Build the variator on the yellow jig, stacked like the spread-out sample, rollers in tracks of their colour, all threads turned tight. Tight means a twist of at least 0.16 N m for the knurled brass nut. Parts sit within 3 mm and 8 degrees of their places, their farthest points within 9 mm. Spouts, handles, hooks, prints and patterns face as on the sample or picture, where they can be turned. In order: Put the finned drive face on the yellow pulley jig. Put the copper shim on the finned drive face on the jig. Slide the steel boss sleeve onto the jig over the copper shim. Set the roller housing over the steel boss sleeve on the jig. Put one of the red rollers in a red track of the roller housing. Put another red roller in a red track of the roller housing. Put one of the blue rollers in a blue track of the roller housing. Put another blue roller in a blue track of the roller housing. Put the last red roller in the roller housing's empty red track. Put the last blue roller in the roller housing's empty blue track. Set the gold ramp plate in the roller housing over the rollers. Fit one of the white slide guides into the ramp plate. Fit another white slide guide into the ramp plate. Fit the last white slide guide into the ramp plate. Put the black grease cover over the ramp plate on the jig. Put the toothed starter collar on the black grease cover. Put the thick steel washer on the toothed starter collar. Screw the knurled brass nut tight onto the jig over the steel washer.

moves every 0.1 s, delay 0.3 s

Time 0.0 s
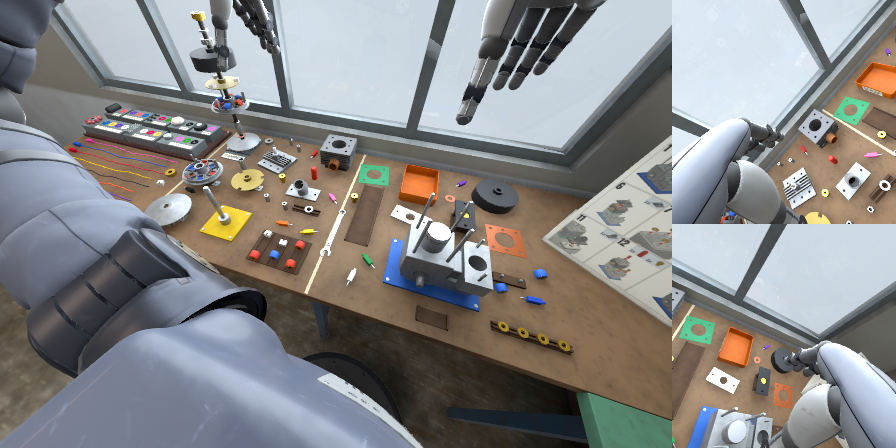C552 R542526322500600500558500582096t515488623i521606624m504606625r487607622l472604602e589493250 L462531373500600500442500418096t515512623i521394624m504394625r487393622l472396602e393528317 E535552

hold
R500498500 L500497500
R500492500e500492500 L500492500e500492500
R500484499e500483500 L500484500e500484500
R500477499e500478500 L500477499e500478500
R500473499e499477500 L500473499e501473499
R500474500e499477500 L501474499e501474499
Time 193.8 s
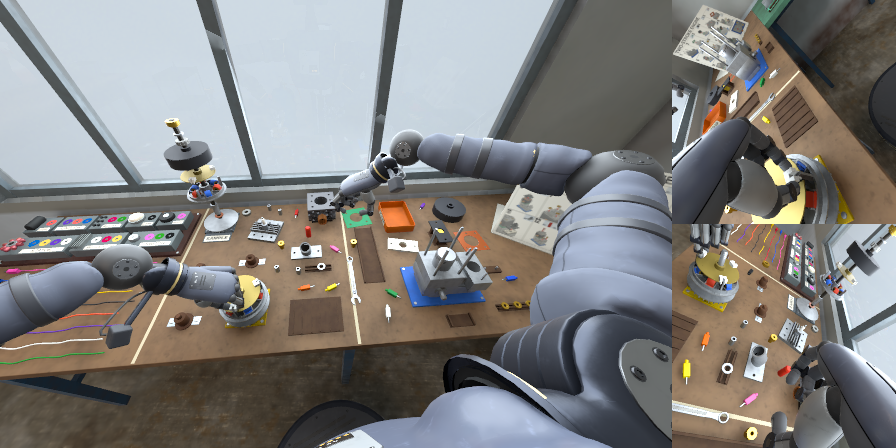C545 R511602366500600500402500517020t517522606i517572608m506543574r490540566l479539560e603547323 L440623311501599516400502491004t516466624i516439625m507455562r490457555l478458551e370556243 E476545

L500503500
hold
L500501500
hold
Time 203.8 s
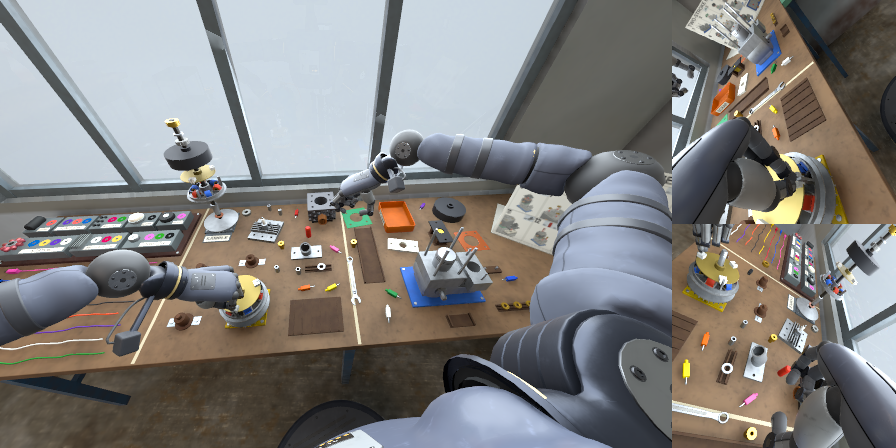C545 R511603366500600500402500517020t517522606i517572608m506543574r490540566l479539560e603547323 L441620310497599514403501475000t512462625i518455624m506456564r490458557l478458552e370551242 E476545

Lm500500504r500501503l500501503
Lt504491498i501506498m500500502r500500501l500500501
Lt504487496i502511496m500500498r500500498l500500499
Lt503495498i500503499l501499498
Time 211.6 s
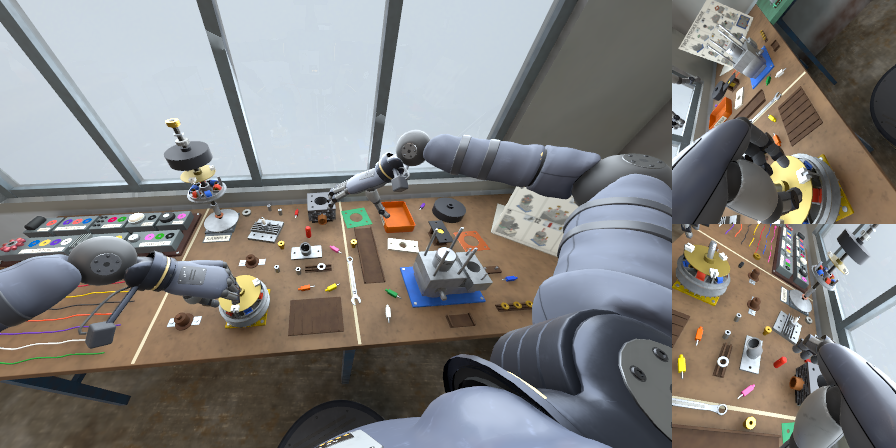C545 R517603369500600500403500526096t515468611i521624612m504624614r488625610l471619590e606548320 L438615309498599515401500485014t515474625i515432626m506456574r490460566l478461559e369551239 E476545

R545513524500518500500t500499500i500501500m499500500 L472465491494485498500
R545513525501517500500t500501501i500500501m500499500 L475469492495487498500
R544513524500517500500t500498499i500502499m500501500 L481477494496490498500
R544513524500517500500t500499500 L488487496497493499500
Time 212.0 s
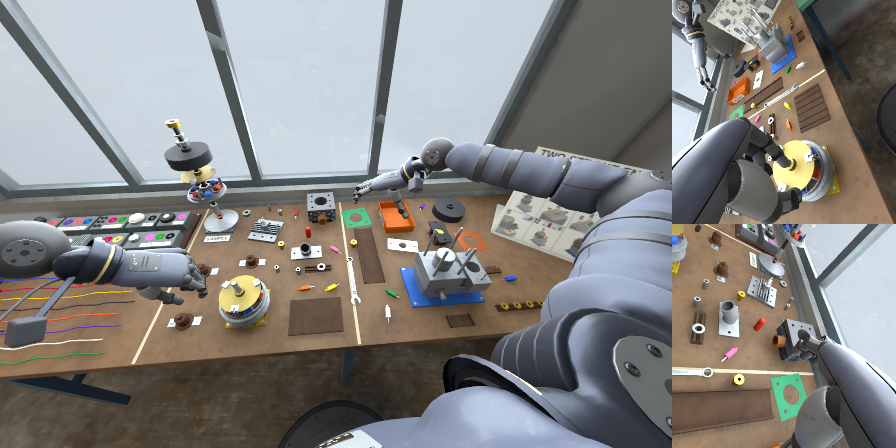C545 R534609379500600500413500549096t515471612i521621613m504623614r488624611l471619590e612550313 L426601305498600507407500464014t515474625i515432626m506456574r490460566l478461559e366545227 E476545

R544513525500517499500 L493495498498495500500
R544513525500517499500
R544513524500517500500
R544513524501517500500
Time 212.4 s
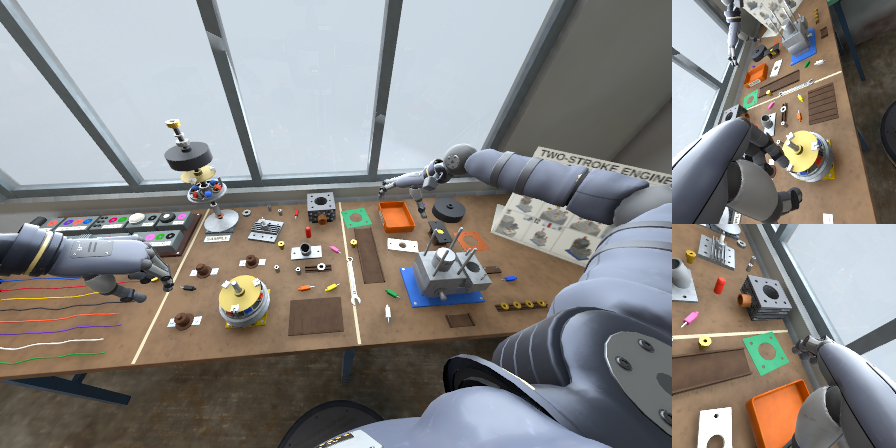C545 R556615391499600500431500572096t515470613i521623613m504624614r488624611l471619590e616553309 L417590302500600500414500449014t515474625i515432626m506456574r490460566l478461559e365543219 E476545

R544513524501516500500
R544513525500516499500e494499508 Le500500499
R544512525500517499500
R544511525501517499500
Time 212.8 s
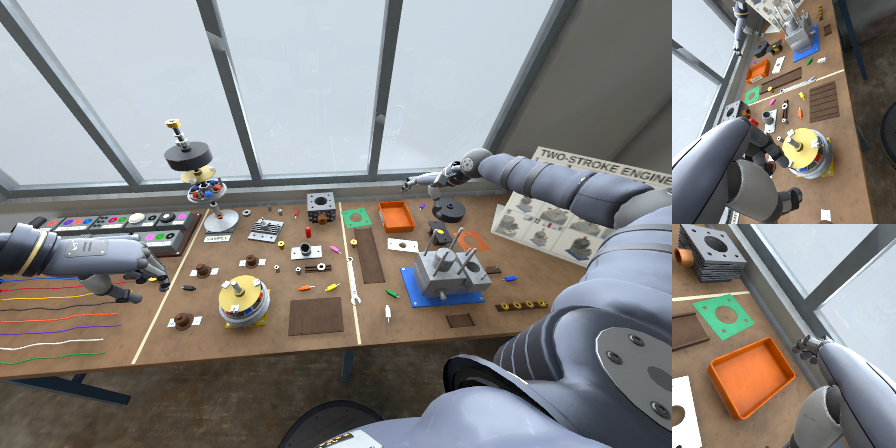C545 R575621401499600500451500587096t515470613i521623613m504624614r488624611l471619590e616554309 L417590301500600500415500448014t515474625i515432626m506456574r490460566l478461559e365543219 E476545

R544514524500516500500
R544514524500516500500
R541516522501516499500
R530521517501515499500
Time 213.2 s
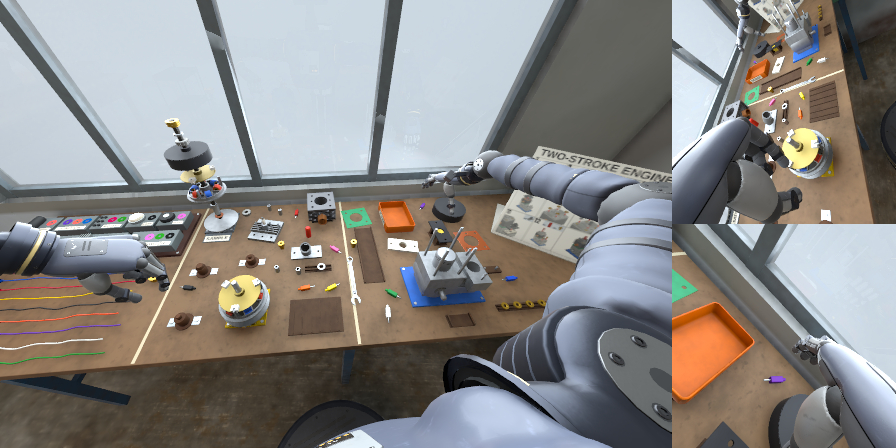C545 R595626412500600500474500597096t515470613i521623613m504624614r488624611l471619590e611555315 L417590301500600500415500448014t515474625i515432626m506456574r490460566l478461559e365543219 E476545

R518524510500512499500
R508521504500507499500
R502514501
R500506500
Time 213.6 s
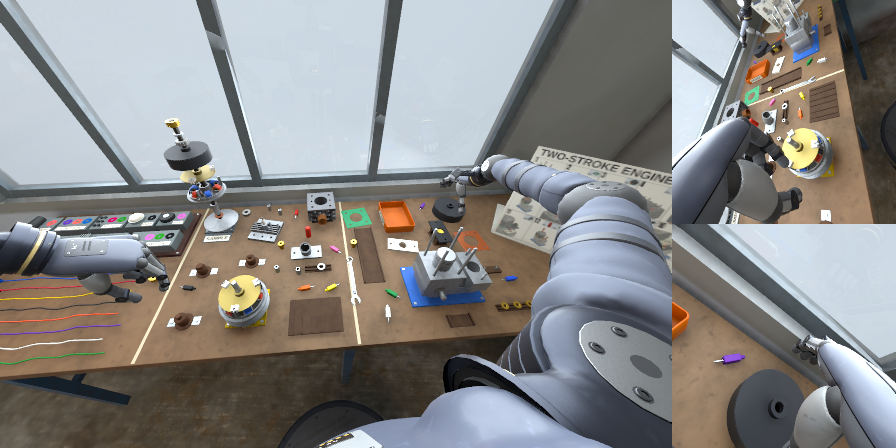C545 R609633420499600500494500600096t515470613i521623613m504624614r488624611l471619590e605559321 L417590301500600500415500448014t515474625i515432626m506456574r490460566l478461559e365543218 E476545

hold
R500500500
hold
hold
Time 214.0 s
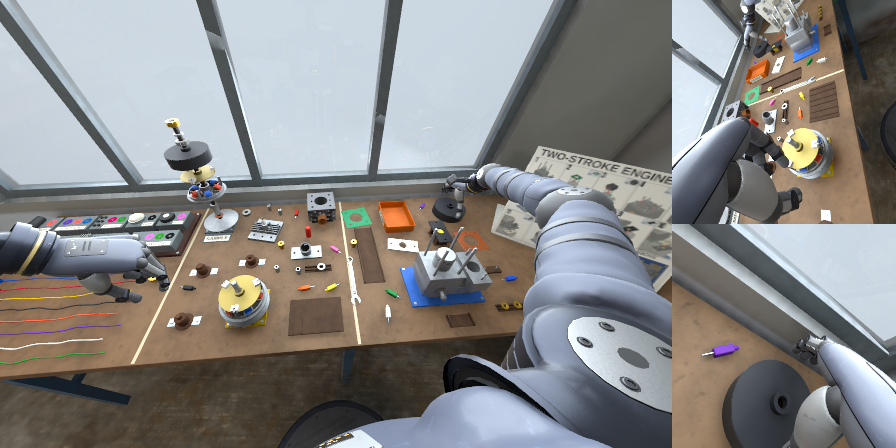C545 R611639421500600500501500600096t515470613i521623613m504624614r488624611l471619590e601563323 L417590301500600500415500448014t515474625i515432626m506456574r490460566l478461559e365543219 E476545

R500503500
R500506501500499501500
R500509501
R499511501500500500500
R500510500
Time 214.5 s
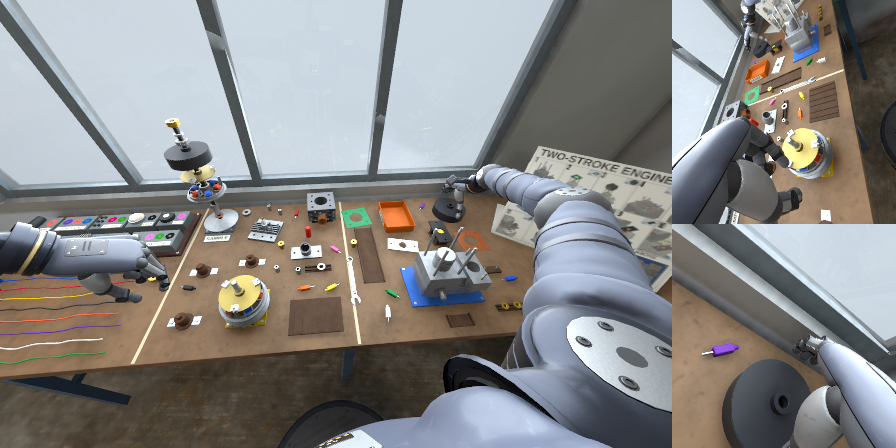C545 R611640421500600500500500600096t515470613i521623613m504624614r488624611l471619590e600565324 L417590301500600500415500448014t515474625i515432626m506456574r490460566l478461559e365543219 E476545

R500507500
hold
R500501500
hold
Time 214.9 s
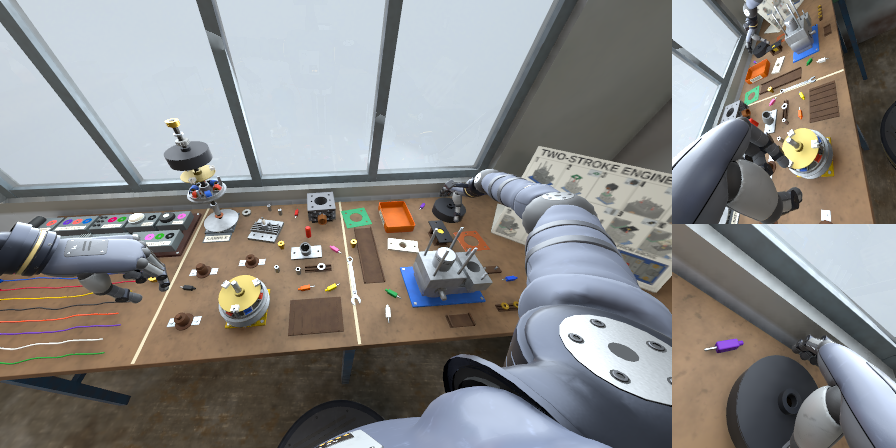C545 R611644421499600500500500600096t515470613i521623613m504624614r488624611l471619590e598567325 L417590301500600500415500448014t515474625i515432626m506456574r490460566l478461559e365543218 E476545

hold
Rt500504502i500495503m500495503r500495504l501495504
Rt500505503i500494504m500495504r500494504l501495505
Ri500495504m500495504r500494504l500495505
Rt500503501i500496503m500495503r500494504l499495504
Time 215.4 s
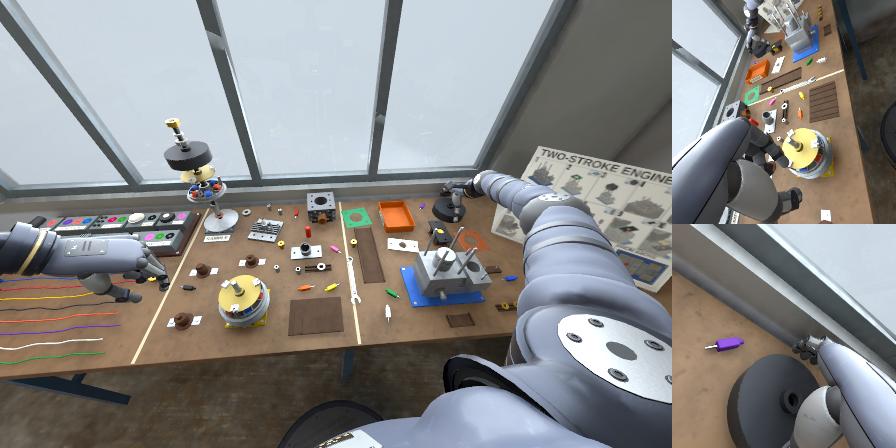C545 R611645421500600500500500600096t515471613i521622613m504623615r488623612l472617592e598568325 L417590301500600500415500448014t515474625i515432626m506456574r490460566l478461559e365543219 E476545

Ri500495503m500494503r500495503
Rt500502501i500495503m500495503r500495503l500496503
Rt500503502i500496503m500496503r500495503l500494504
Rt500504503i500496503m500496503r500495503l500494504
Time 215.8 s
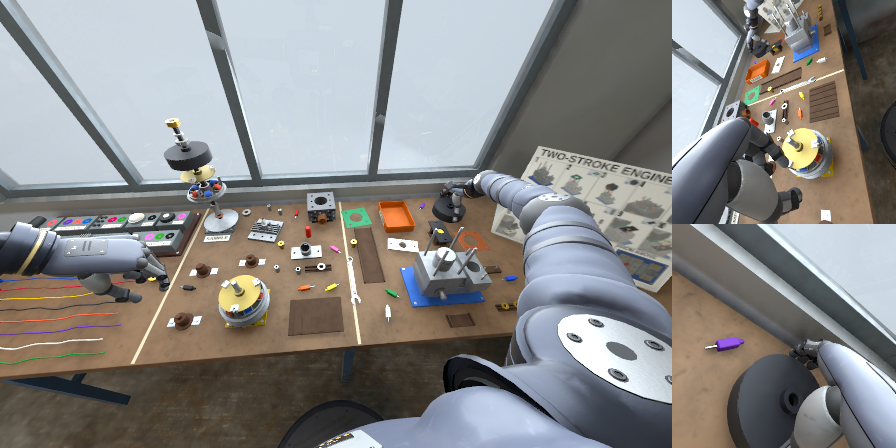C545 R611645421500600500500500600096t515476616i521615618m504615620r488615617l472610599e598568325 L417590301500600500415500448014t515474625i515432626m506456574r490460566l478461559e365543219 E476545

Rt500504503i500495503m500495503r500495503l500495503
Rt500504502i500497501m500495502r500495502
Rt500499499i500499501m500495502r500495501
Rt500506502i500496502m500499500r500496500
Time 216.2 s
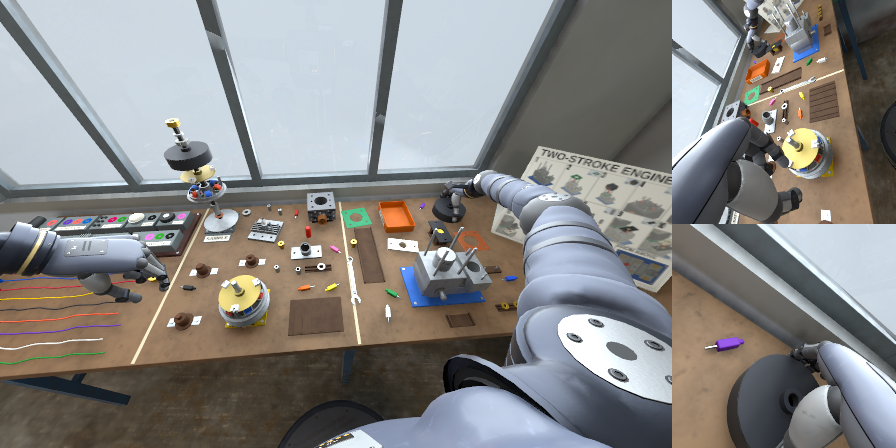C545 R611645421500600500500500600096t515479619i521611622m504610624r488609621l472603603e598568325 L417590301500600500415500448014t515474625i515432626m506456574r490460566l478461559e365543219 E476545

Rt499512504i500491503m500498500
Rt499520505i500487504m500496500
R500500499t499521505i499485505m500495501r500496501
R499495500i499486505m500494501
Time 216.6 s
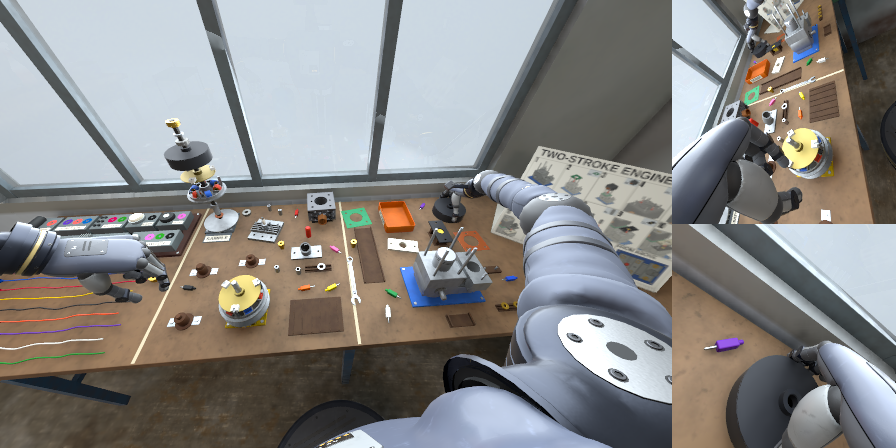C545 R611645422500600500500500600096t516480619i521612622m504608625r488604621l472602604e598568325 L417590301500600500415500448014t515474625i515432626m506456574r490460566l478461559e365543219 E476545

R498487500500499500500t499517504m501493501e507485498
R493473497500496500500t498517504 Le500498499
R486464491500494500500
R472467482500492500500i498485505r501495501
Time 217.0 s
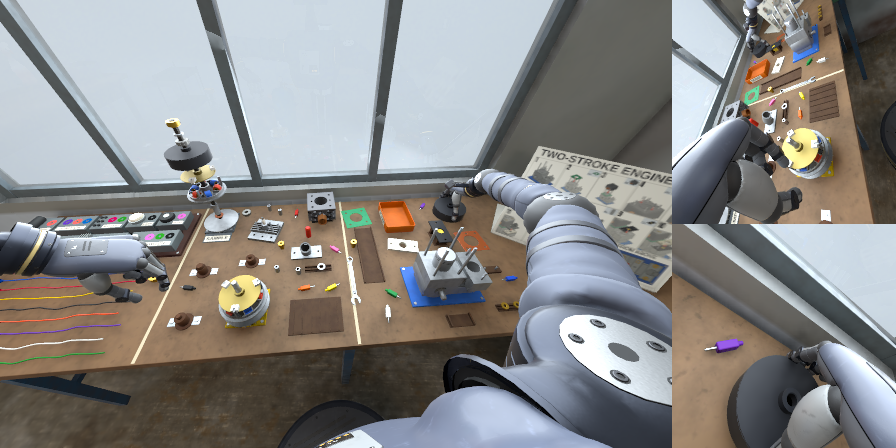C545 R611642421499600500499500600096t516483621i522612622m503609624r487605621l472602604e599565324 L417590301500600500415500448014t515474625i515432626m506456574r490460566l478461559e365543218 E476545

R460476476500492500500
R454483473500492500500i498486504r502495501
R452487472500492500500
R451488472499492501500
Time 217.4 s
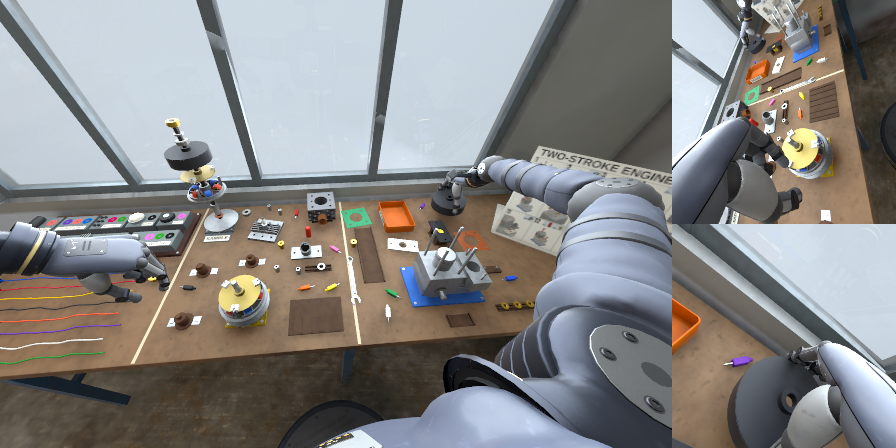C545 R600629415500600501489499599096t515482621i522611622m504608625r487605621l472602604e610554316 L417590302500600500415500448014t515474625i515432626m506456574r490460566l478461559e365542219 E476545

R451488472499492501500
R452488472500492500500
R452488472500492500500
R452488473499493501500
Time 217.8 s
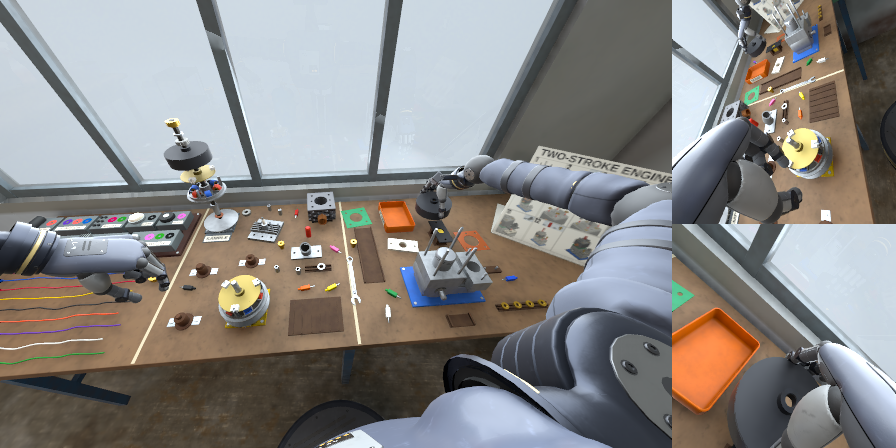C545 R579623403500600500478500597096t515482621i522610622m504608625r487605621l472602604e616552309 L417590301500600500415500448014t515474625i515432626m506456574r490460566l478461559e365542219 E476545

R452488472499493501500t498518504i497487504
R452488472500492500500e497495504 Le500500499
R452488472500492500500
R452488472499492500500
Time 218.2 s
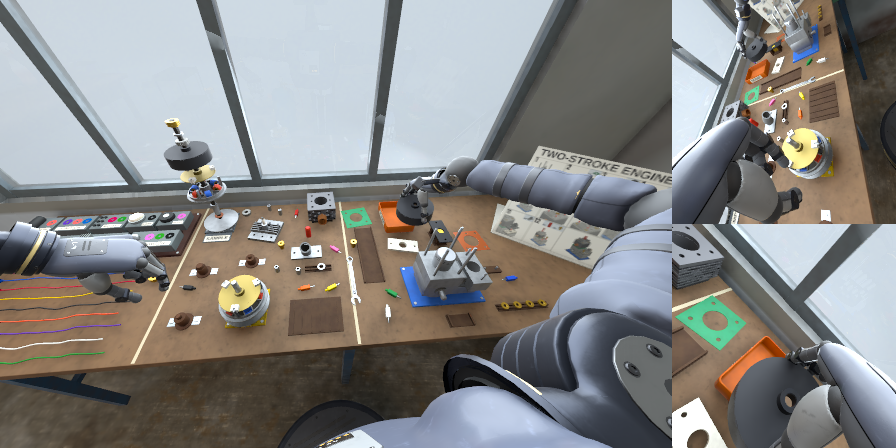C545 R559618390499600500467499594096t516482621i522610622m504608625r487605621l472602604e617552307 L417590301500600500415500448014t515474625i515432626m506456574r490460566l478461559e365542219 E476545

R452489472499492500500
R452488473500492501500
R452488472500493501500e485493517
R453488472499492500500t497517504i496487504r502494501e481490520
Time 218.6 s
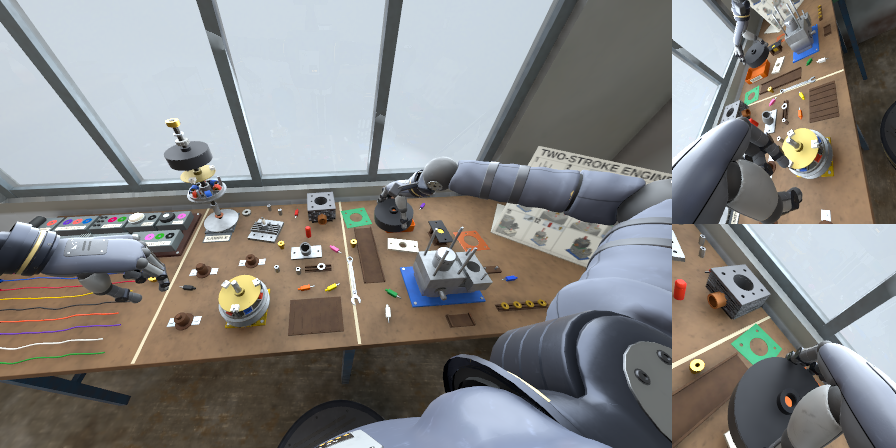C545 R538613378500600500456500590096t516482621i522610622m504608625r487605621l472602604e614550311 L417590301500600500415500448014t515474625i515432626m506456574r490460566l478461559e365542219 E476545

R453488472499492500500e479490521
R452488473500492500500e474491523
R452488473500491500500e472490523
R452488472500491501500e468490523
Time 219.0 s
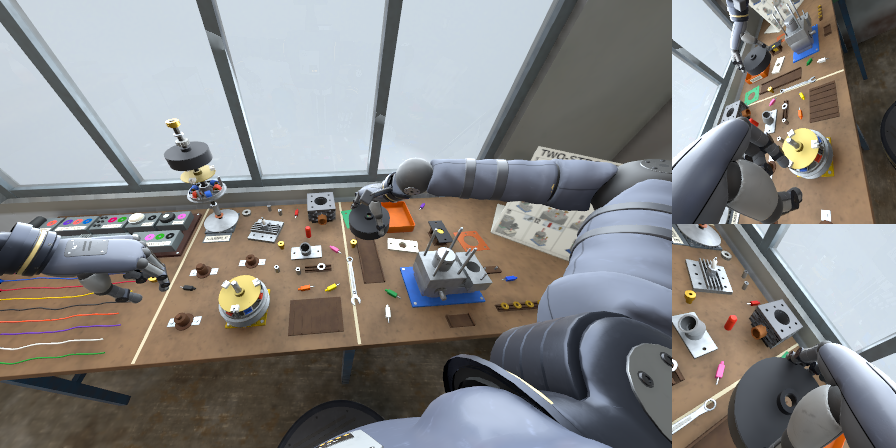C545 R520609368500600500447500585096t515482621i521610622m504608625r487605621l472602604e609547317 L417590301500600500415500448014t515474625i515432626m506456574r490460566l478461559e365542219 E476545

R453488472500492501500e465489522
R453488472500492500500e461489522
R452488472500491500500e459489520
R452489472499491500500e457489518
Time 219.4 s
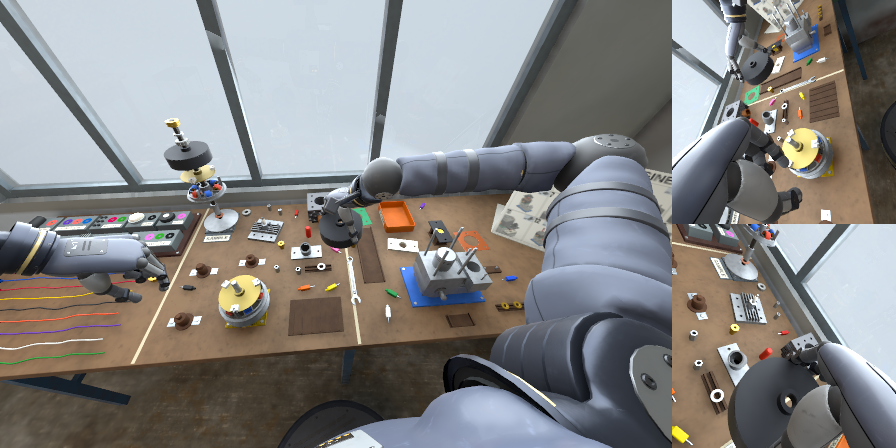C545 R497603354499600500436499577096t515481621i521610622m504608625r487605621l472602604e593542329 L417590301500600500415500448014t515474625i515432626m506456574r490460566l478461559e365542219 E476545

R453488472499492501500e455487514
R453487472500492501500t497517504m502494501r503494502
R453487473500492500500
R453488473500492500500
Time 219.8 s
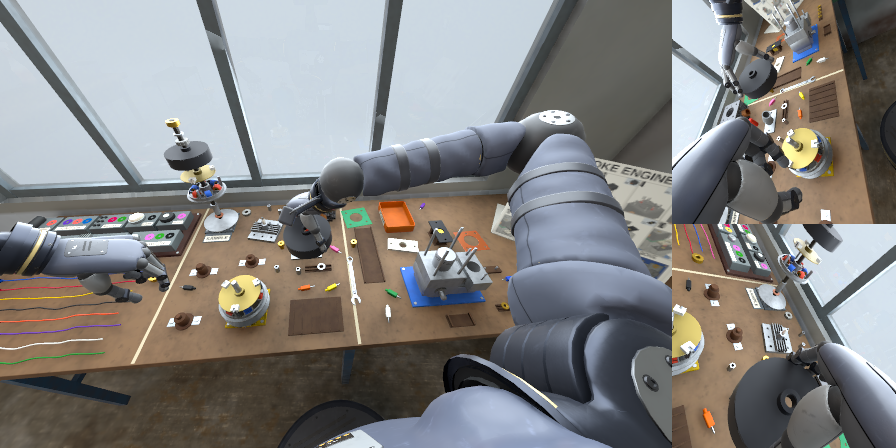C545 R476598342499600499427500568096t515481621i521610622m504608625r487605621l472602604e574536337 L417590301500600500415500448014t515474625i515432626m506456574r490460566l478461559e365542218 E476545

R452490472500491501500
R453496472500490501500r502495501e451494500
R455505474500491500500
R465523480500494500500t498516504
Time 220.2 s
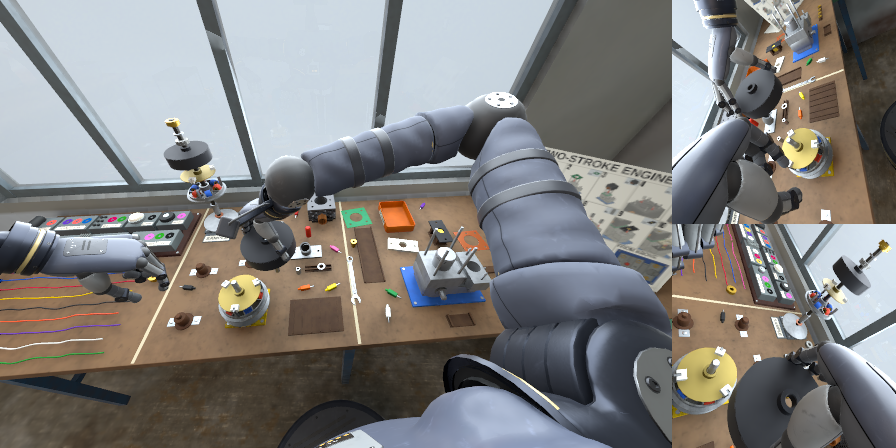C545 R455593330499600499419500558096t515482621i521610622m504608625r488605622l472602604e553533340 L417590301500600500415500448014t515474625i515432626m506456574r490460566l478461559e365542219 E476545

R477539486500497501500
R489544494
R497539499e490522501
R501529500
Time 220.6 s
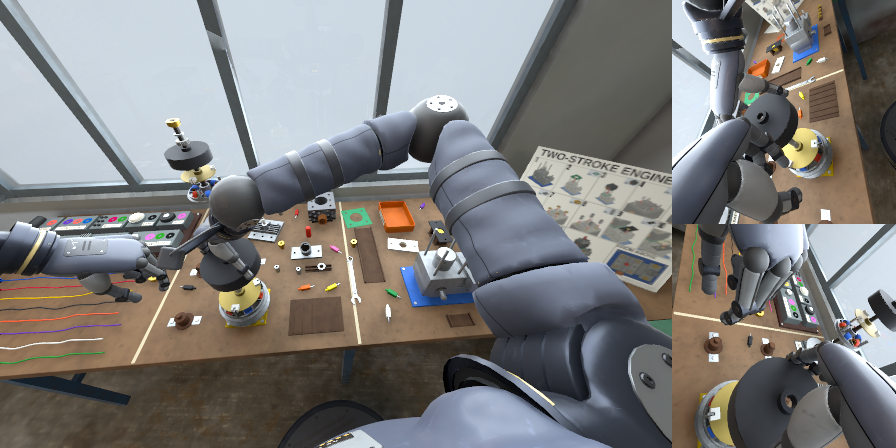C545 R440602321500600499413500550096t515481621i521610622m504608625r488605622l472602604e536538340 L417590302500600500415500448014t515474625i515432626m506456574r490460566l478461559e366542219 E476545

R501519499
R501510500
hold
hold
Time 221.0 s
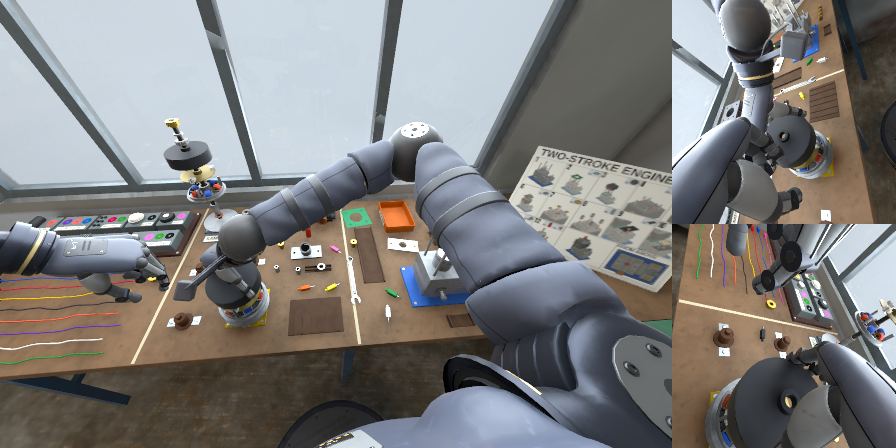C545 R439615320499600499413499550096t515481620i521610622m504608625r488605622l472602604e533545340 L417590301500600500415500448014t515474625i515432626m506456574r490460566l478461559e365542219 E476545

R500499500
Rt499516504m501494501r503495501
hold
R500500500498500501500
R500501501495500504500
R500504501494500505500
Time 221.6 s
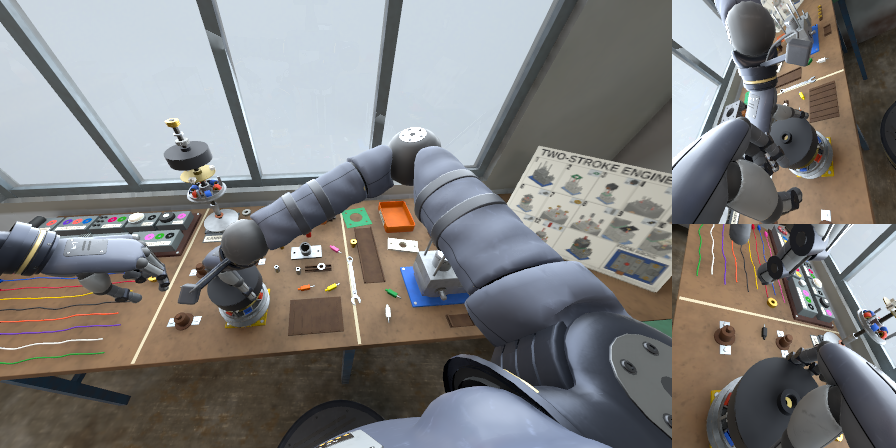C545 R439616321499600499413499550096t515481620i521610622m504608625r488605622l472602604e533546340 L417590301500600500415500448014t515474625i515432626m506456574r490460566l478461559e365542219 E476545

R500509500
R499515500
R499520499
R500519499
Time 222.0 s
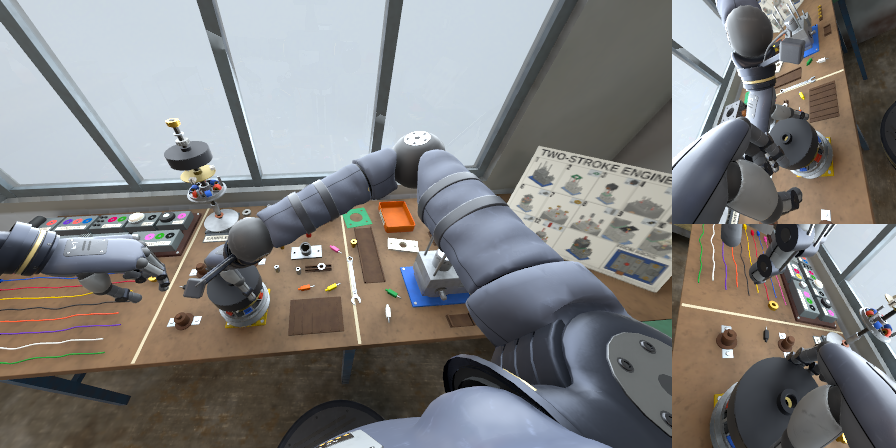C545 R439617321495600494414498550096t515481621i521610622m504608625r488605622l472602604e536548341 L417590301500600500415500448014t515474625i515432626m506456574r490460566l478461559e365542219 E476545

R500514500
R500508500
R500503500
hold
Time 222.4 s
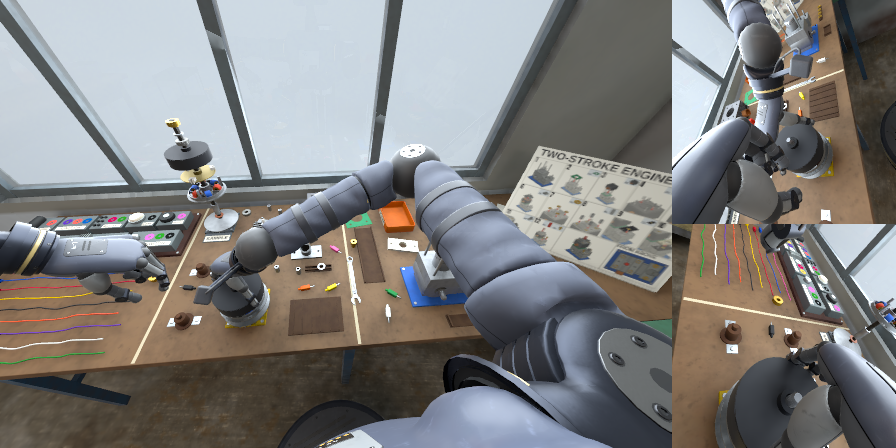C545 R439625320494600493414498550096t515481621i521610622m504608625r488605622l472602604e535555341 L417590301500600500415500448014t515474625i515432626m506456574r490460566l478461559e365542219 E476545

hold
Rt499511503i497491503m500496500r502496501
Rt500504501i499497501m500499500r501499500
Rt500499500i500501500m500501500r500501500l500501499
Rt500498499i500502499m500502499r500502499l500502498
Rt500497498i500504498m500503498r500503499l500504498
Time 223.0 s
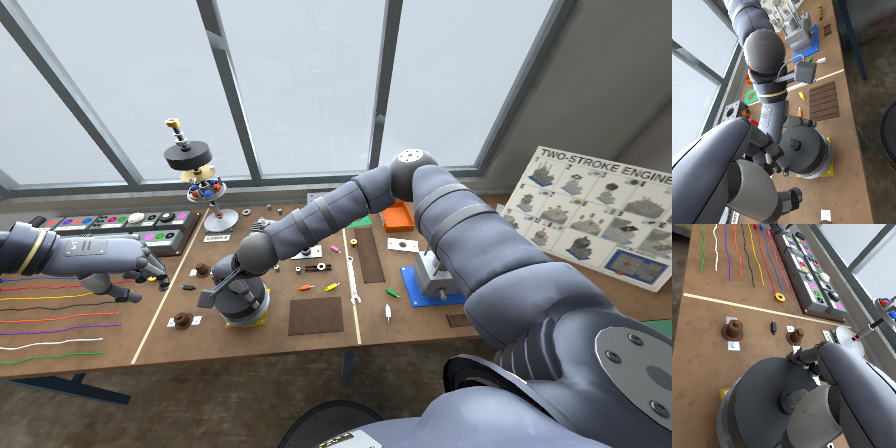C545 R439626320494600493414498550096t516481620i521610622m504608625r488605622l472602604e535556341 L417590301500600500415500448014t515474625i515432626m506456574r490460566l478461559e365542218 E476545

Rt499496497i500506497m500504497r500504498l500505497
Rt499493494i500513490m500511492r500512493l500510492
Rt498494495i500509493r500510494l500510492
Rt498498498r500509494
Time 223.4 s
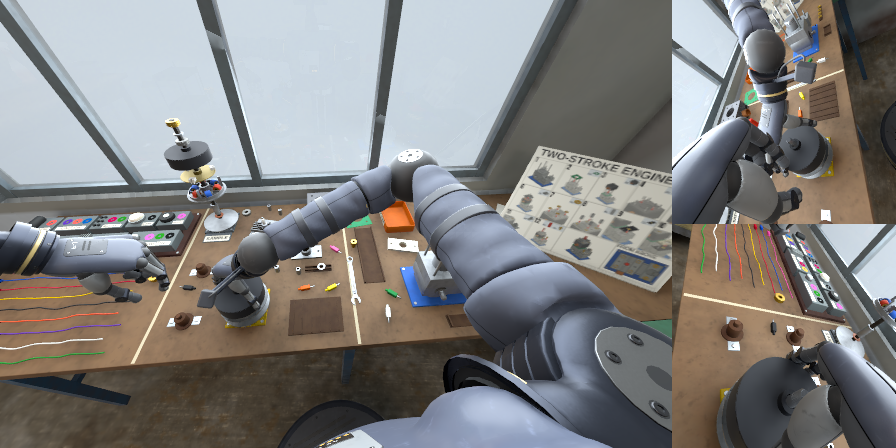C545 R439626320494600493414498550096t516478619i521611622m504610624r488607621l472604602e535556341 L417590301500600500415500448014t515474625i515432626m506456574r490460566l478461559e365542219 E476545

Rt501500500m500502499r500505497l500506495
R500499500t501501500i500499500r500503498l500503497
R500494500e499493500
R500486500e499486501
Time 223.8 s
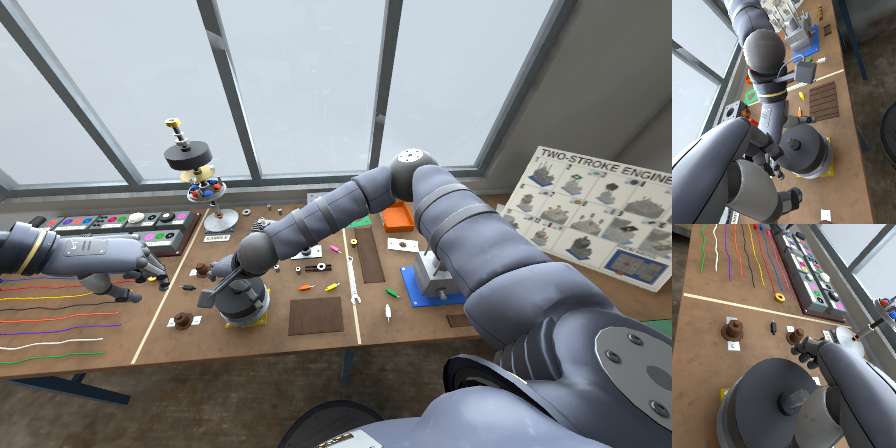C545 R439626320494600493414498550096t514472614i521621615m504621616r488619614l472615594e535556341 L417590301500600500415500448014t515474625i515432626m506456574r490460566l478461559e365542219 E476545

R500474499t500499500
R500466499
R500470500
R501480500
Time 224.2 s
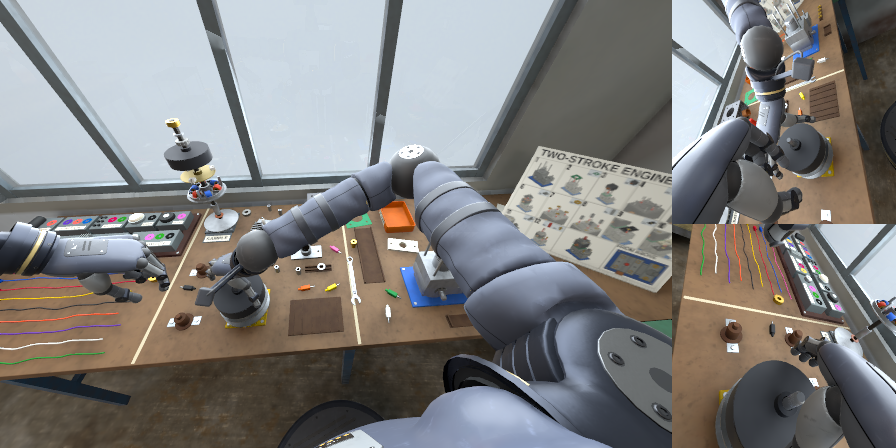C545 R438622320494600493414498550096t515474615i521620615m504621616r487621613l472616594e535551341 L417590301500600500415500448014t515474625i515432626m506456574r490460566l478461559e365542218 E476545

R500490500
R500497500
hold
hold
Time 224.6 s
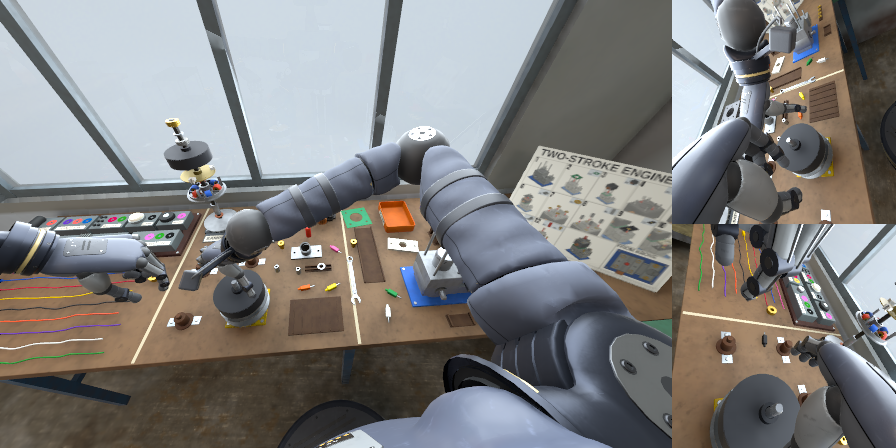C545 R439611320494600493414498550096t515473614i521620615m504621616r487621613l472616594e537545341 L417590301500600500415500448014t515474625i515432626m506456574r490460566l478461559e365542219 E476545

Rt500501500i499499501m500499500
Rt500503503i498496504m500485503r500491503l499501499
Rt502508505i496491506m500447495r500456504l501480511
Rt502512507i495488507m501432473r501427479l504443507
Rt501511506i496489506m502447460r502436454l507428479
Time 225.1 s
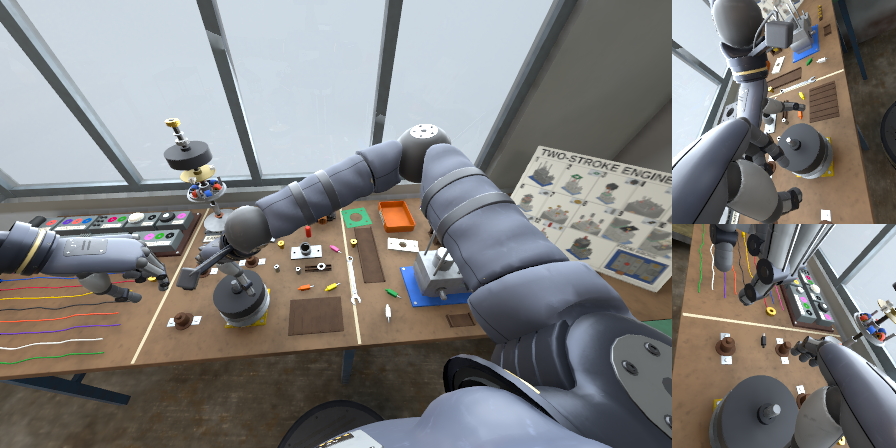C545 R439611320494600493414498550096t515474615i520619616m504616617r488619613l472615594e537545341 L417590301500600500415500448014t515474625i515432626m506456574r490460566l478461559e365542219 E476545

Ri498494503l505451456
Rt498504501i499497501l502483462
Rm501498493r501499491l501498485
Rt499500500m501499495l501500498
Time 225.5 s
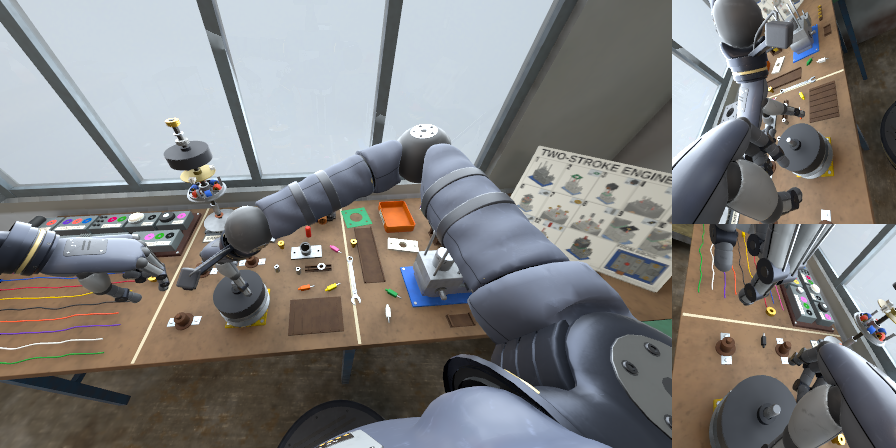C545 R439611320494600493414498550074t516486623i515606624m505545582r489541576l478540578e537545341 L417590301500600500415500448014t515474625i515432626m506456574r490460566l478461559e365542219 E476545

Rr500501497l501500498 B500500503
Rr500500498 B500500513
B500500528
R499500499l500500499 L499500499 B500500544
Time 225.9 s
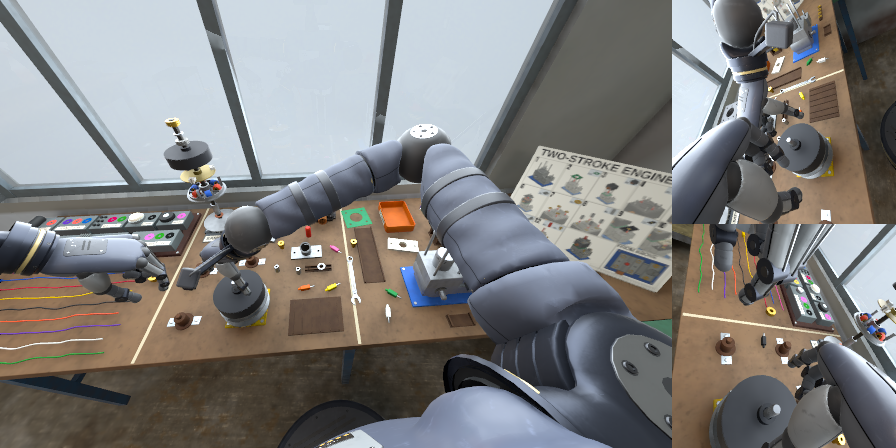C545 R439611320494600493414498550072t515487623i515606624m506544575r490540567l479539562e537545341 L417590301500600500415500448014t515474625i515432626m506456574r490460566l478461559e365542218 E476545

R498500498 L498500498 B500500556
L498500498 B500500564
R499499499 B500500569
B500500573
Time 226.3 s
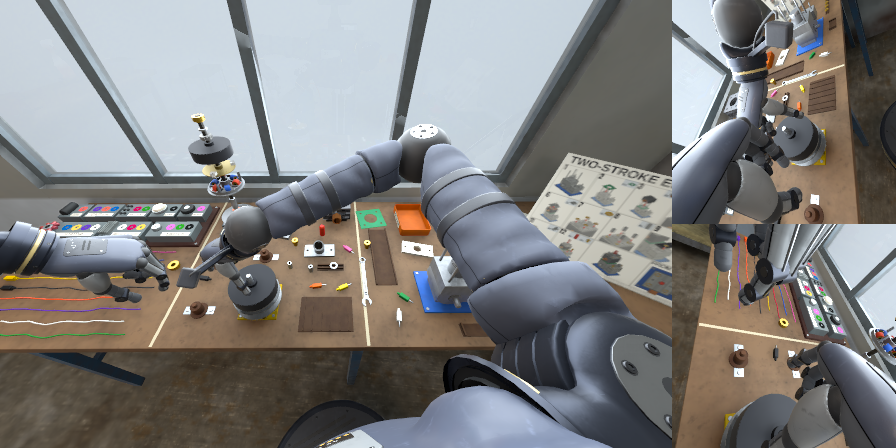C545 R438611320494600493414498550072t515487623i515606624m506543575r490540566l479539560e536545341 L417590301500600500415499448014t515474625i515432626m506456574r490460566l478461559e365542218 E476545

B500500573
B500500569
B500500562
B500500553
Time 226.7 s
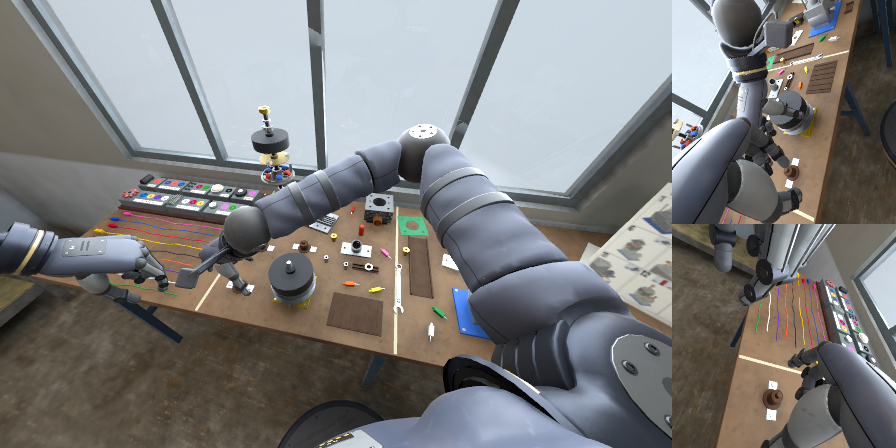C545 R438611320494600493414498550072t515487623i515606624m506543575r490540566l479539560e540545340 L417590301500600500415500448014t515474625i515432626m506456574r490460566l478461559e365542222 E476545

B500500541
B500500527
R501500501 B500500513
R502500501 L502500502
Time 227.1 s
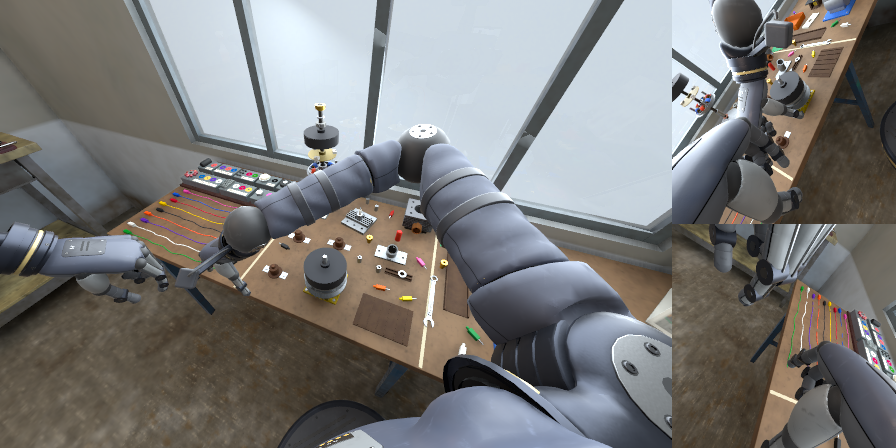C545 R438610320494600493414498550072t515487623i515606624m506543575r490540566l479539560e536545341 L417590301500600500415500448014t515474625i515432626m506456574r490460566l478461559e365542218 E476545

hold
hold
R500500500
hold
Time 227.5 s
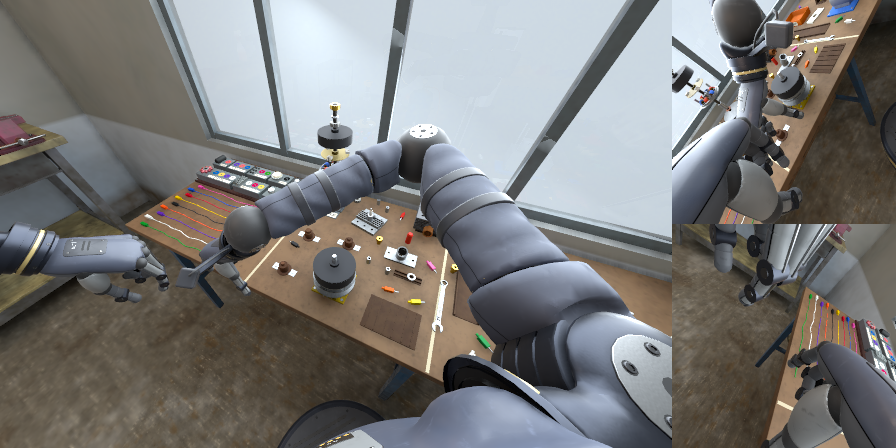C545 R438610320494600493414498550072t515487623i515606624m506543575r490540566l479539560e536545341 L417590302500600500415500448014t515474625i515432626m506456574r490460566l478461559e365542219 E476545

hold
hold
hold
hold
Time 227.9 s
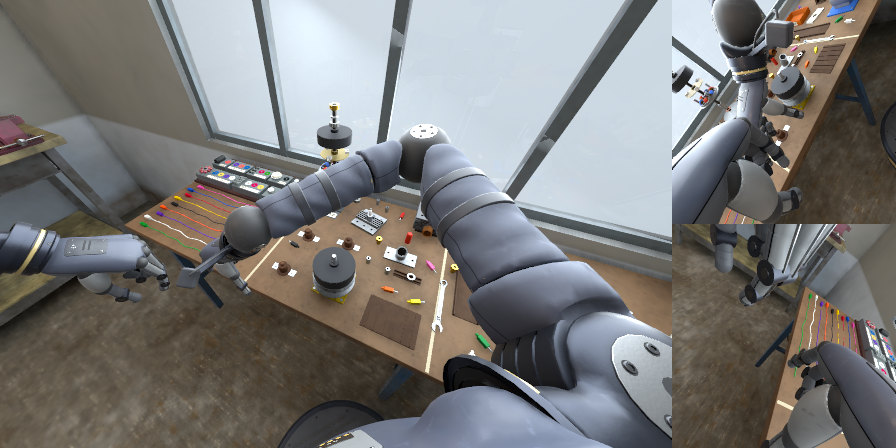C545 R439611320494600493414498550072t515487623i515606624m506543575r490540566l479539560e537545341 L417590302500600500415500448014t515474625i515432626m506456574r490460566l478461559e365542219 E476545

hold
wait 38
R504500504500503501500t500503501i500492502
R509499509500507503500t500512502i500483502
R518499517499514506500i500484501
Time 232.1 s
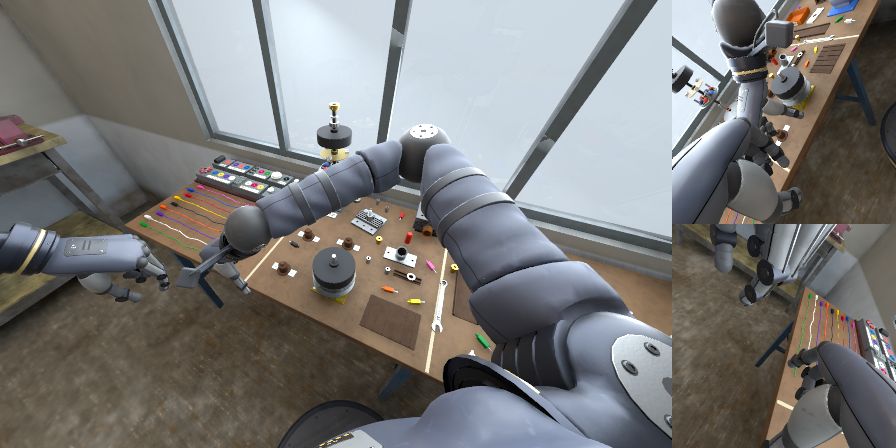C545 R438611320494600493414498550072t515487623i515606624m506543575r490540566l479539560e537545341 L417590302500600500415500448014t515474625i515432626m506456574r490460566l478461559e365542219 E476545

R526499525498521508500t500512500i500489500
R532499531498525509500t500509500i500489500e537512502
R535499534498528510500t500509500i500488500e537512500
R536498535499529511500t500511500i500495500e537513498 Le500500500
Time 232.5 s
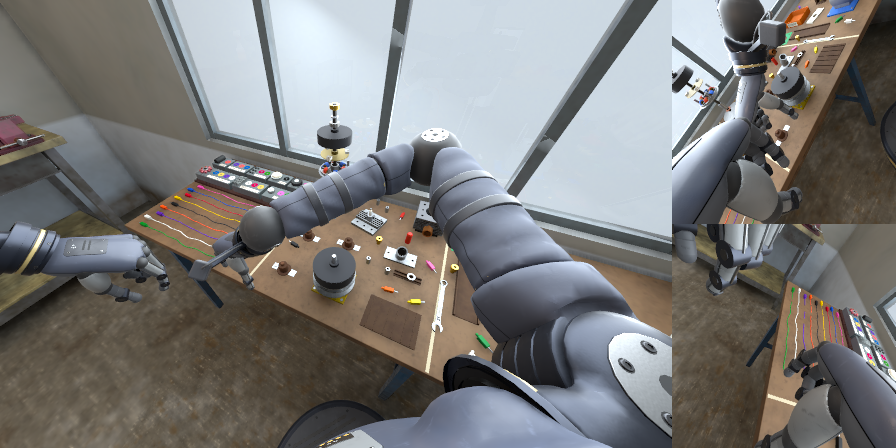C545 R445610327485599494426493566050t515500625i515587625m506543575r490540566l479539560e546549342 L417590302500600500415500448014t515474625i515432626m506456574r490460566l478461559e365542219 E476545

R536499535499530511500t500509500i500496500e533514496
R535499535498530511500t500509500e529513495
R535499535498529511500t500500499i500493499m500500499l500500499e527512494
R535499535498529511500t500500499i500499500e525510494
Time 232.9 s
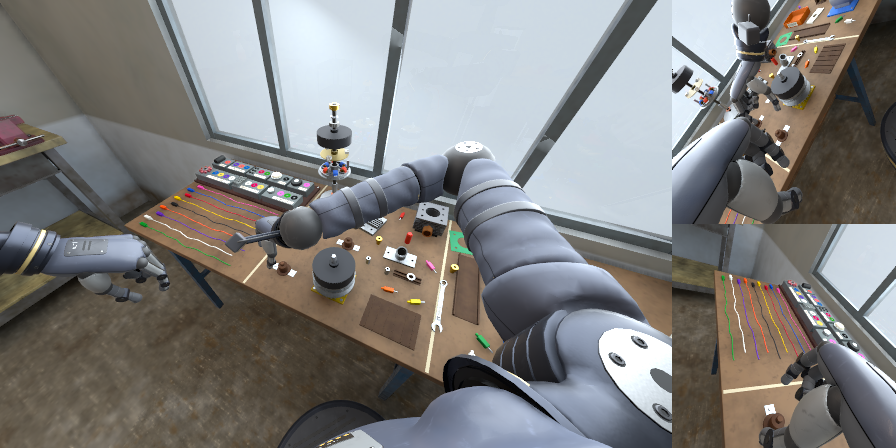C545 R460609343468595502462485591033t515513625i515578626m506543575r490540566l479539560e562554341 L417590302500600500415500448014t515474625i515432626m506456574r490460566l478461559e365542219 E476545

R534499535498530511500t500502500i500497500e520510494
R534500535498530511500t501511499i501492499m500500498r500500498l500501498e516510494
R533500535499529511500t500502500i500499500m500500501r501500500l501500500e513507495
R532502535499529511500t500499500i500504500r500500501
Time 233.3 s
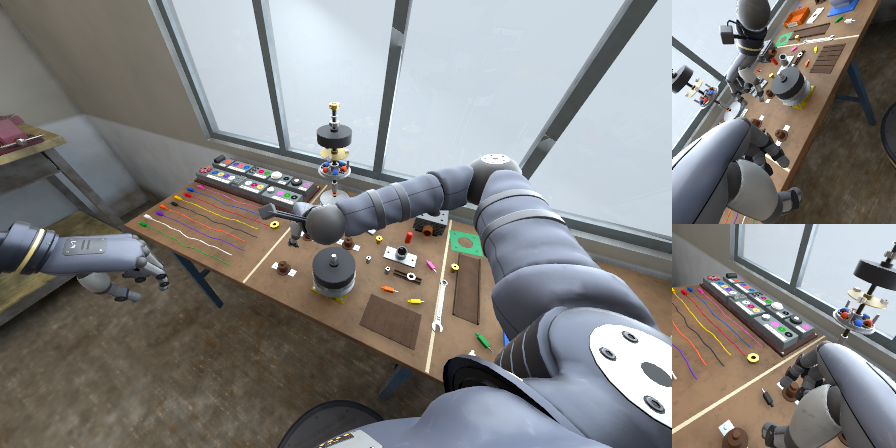C545 R474608359456588516507486599028t515515624i515574625m506543574r490540566l478539559e573559339 L417589302500600500415500448014t515474625i515432626m506456574r490460566l478461559e365542219 E476545

R531502536498529511500
R530503537498529510500
R530504538499526509500e504504498
R530505540499516506500e510499496
